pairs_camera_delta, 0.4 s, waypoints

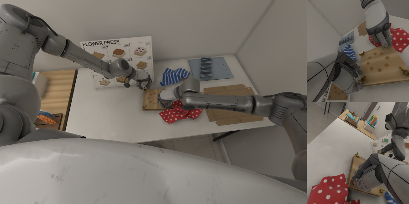R 67 21 763, 0 47 88, -97 -22 12, 0, tips 18 45 133, 25 53 134, 10 58 136, -11 47 60. L -58 -96 806, 0 47 88, -93 32 -17, 19, tips 16 -33 134, 26 -69 136, 7 -69 135, -11 -44 71. Base. Camera 736, 0 -47 -88

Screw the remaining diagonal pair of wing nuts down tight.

R: position x=+0 y=+2 z=+1 rotation rx=+0.0 ry=-5.2 rz=-8.9 thumb thumb_x=+3 thumb_y=+27 thumb_z=-14 index index_x=-3 index_y=-12 index_z=-5 middle middle_x=-5 middle_y=-15 middle_z=-9 ring ring_x=+0 ring_y=+0 ring_z=+0 | L: position x=+2 y=+7 z=+12 rotation rx=-0.1 ry=-1.2 rz=-2.2 grip=-3 thumb thumb_x=+0 thumb_y=-2 thumb_z=+0 index index_x=+0 index_y=+4 index_z=+0 middle middle_x=+0 middle_y=+3 middle_z=+0 ring ring_x=+0 ring_y=+0 ring_z=-1 | base forward=+0 left=+0 turn_left=+0.0
